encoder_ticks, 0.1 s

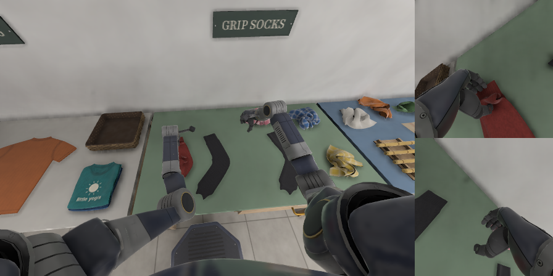R joints 47 47 -55 76 40 -67 -3, 608 -286 923, 0 0 -100, 98 19 0, 52, tips 15 13 124, 21 81 126, 4 80 125, -13 81 122, -28 83 109. L joints -41 41 55 61 -38 -51 9, 627 111 822, 0 0 -100, -98 -19 0, 42, tips 15 -18 124, 21 -75 125, 4 -75 125, -13 -75 121, -28 -78 109. Torso joints 638. Base. Camera 109 -10 1492, 61 -7 -79, -12 -99 0
2578,2581,1424,2908,2502,1290,2011,52,15,13,124,21,81,126,4,80,125,-13,81,122,-28,83,109,1578,2515,2669,2738,1618,1469,2152,42,15,-18,124,21,-75,125,4,-75,125,-13,-75,121,-28,-78,109,638,0,0,2048

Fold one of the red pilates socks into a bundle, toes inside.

2577,2581,1424,2908,2502,1290,2011,52,15,12,125,21,81,126,4,80,126,-13,81,122,-28,83,109,1582,2512,2667,2723,1615,1483,2160,41,15,-18,124,21,-75,125,4,-75,126,-13,-75,121,-27,-78,109,638,0,0,2048
